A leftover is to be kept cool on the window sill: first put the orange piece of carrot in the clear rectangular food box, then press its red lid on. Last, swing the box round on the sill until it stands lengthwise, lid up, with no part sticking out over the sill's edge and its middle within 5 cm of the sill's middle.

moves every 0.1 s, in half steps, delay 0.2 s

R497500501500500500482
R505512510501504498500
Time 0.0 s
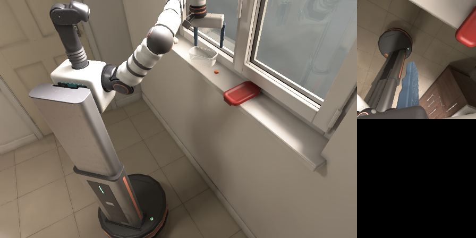C546 R514623479500600500597500474096e479588423

R519534526505510496464
R531554540508516495500
R538568548509520494475
R539576554510522492500
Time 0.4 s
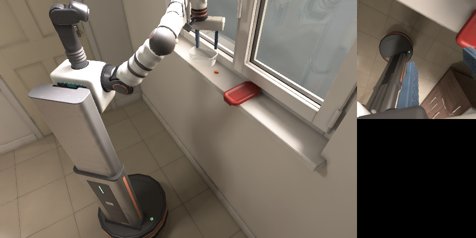C546 R518630484502600503594499467060e483591425

R536578555512522493500
R537576553514522493500
R537576553515524491500
R537576550517522489500
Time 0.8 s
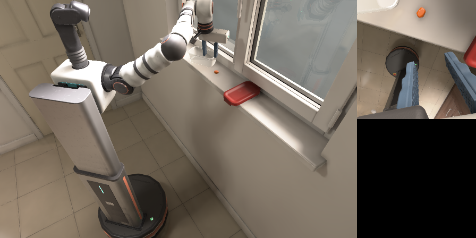C546 R527647495508599511588499452043e491600429

R535574549517522489500
R528562542515518491500
R519542529512512493500
R509522515508508495500
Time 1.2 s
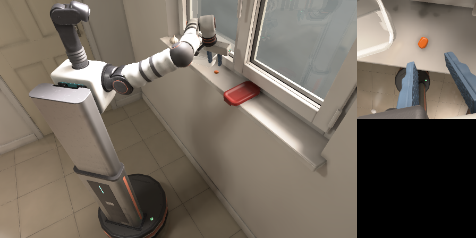C546 R536665506517596521578500438043e497608432

R501508506
hold
hold
hold
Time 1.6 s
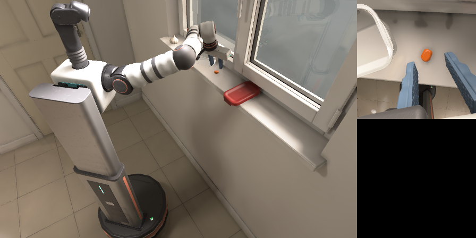C546 R537667508519596523577500436043e498610433

hold
R496498499
hold
R496498499
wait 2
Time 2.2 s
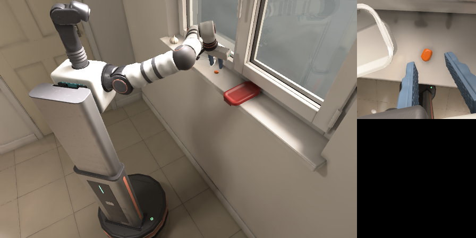C546 R536667508519596523577500436043e498610433

R502516501
R505534503
R505538503
R502532504
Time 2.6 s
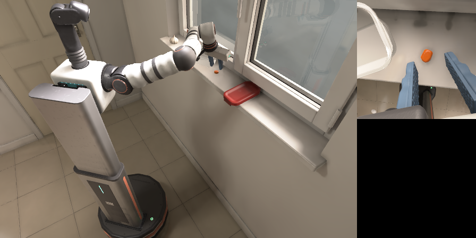C546 R537672508518596523577500436043e498612433

R501528503
R501522503500498500484
R500512500
hold
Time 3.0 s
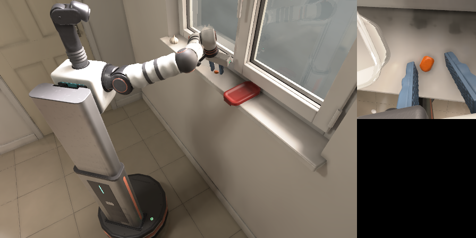C546 R538677509518596523577500436033e499614434

R499498497
hold
R498498499500502500491
hold
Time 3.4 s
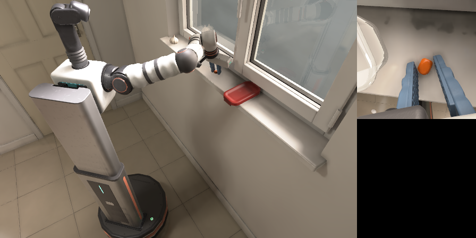C546 R538678508518596523577500436027e499614434

R498500499
hold
R498498499501500498495
hold
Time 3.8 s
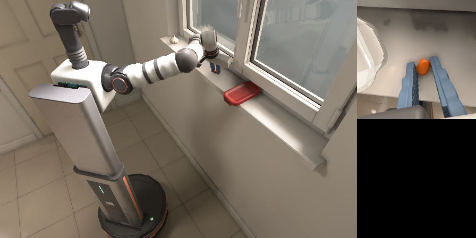C546 R539677508518596522577500436022e499614434

hold
R496500499
hold
hold
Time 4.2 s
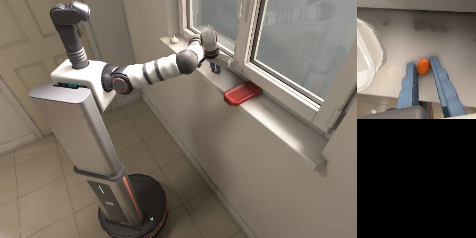C546 R539677508519596523577500436022e500616434

R498482499
R496462499
R488436497497500501500
R478416500498500499500
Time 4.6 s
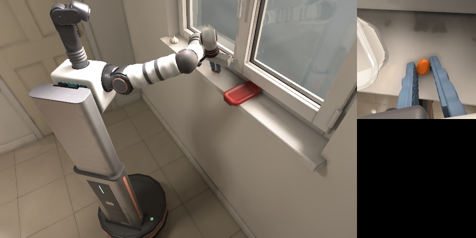C546 R539674508519596523577500436022e499613434

R459420519503498499500
R447436542510496499500
R449458572521490501500
R460476594531486504500
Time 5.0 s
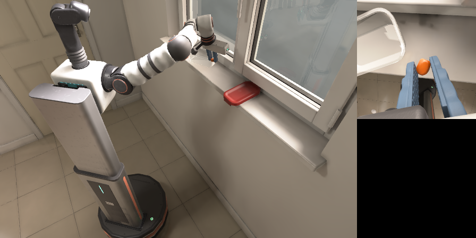C546 R530656515519594527578502437022e491598437

R487492601532490502500
R509502596527494499500
R512514570519496496500
R506522538512498496500
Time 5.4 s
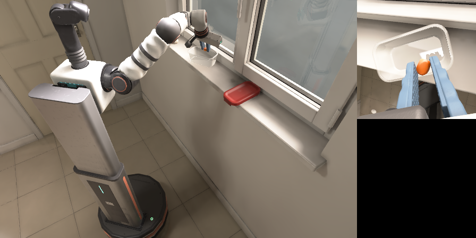C546 R528655535516587547582515445022e483590452

R501516513
R498504499
hold
hold
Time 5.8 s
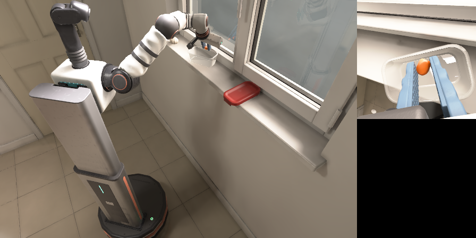C546 R529658538517585550583516446022e483591456

R496520499
R498542499
R500550500
R498552499
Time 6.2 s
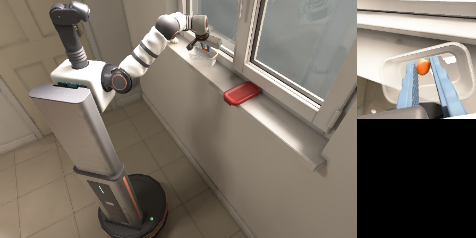C546 R528664538517585550583516446022e485593456

R497548498
R495540497500500500510
R497522498500500500509
hold
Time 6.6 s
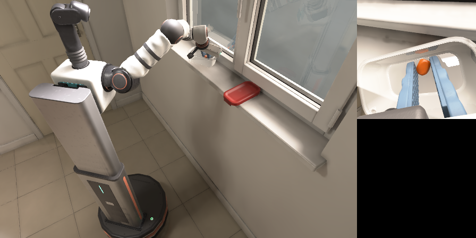C546 R528673538516585550583516446022e488597457

hold
hold
hold
hold
hold
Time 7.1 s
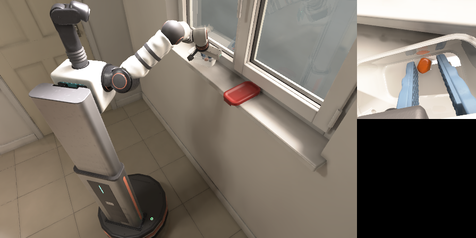C546 R529674538516585550583516446031e488598457

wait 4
R495498497
hold
hold
hold
